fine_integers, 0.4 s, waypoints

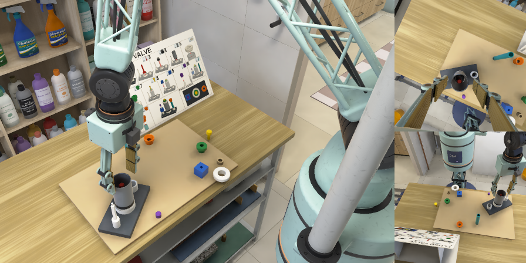R 499 369 171, 6 3 -100, 29 -96 -1, 83. Camera -122 676 946, 53 -52 -67, -68 -74 3
49902,36872,17105,-30841,-4520,-1050,8316

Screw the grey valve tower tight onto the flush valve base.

49890,37084,14210,-30637,-6876,-54,8309
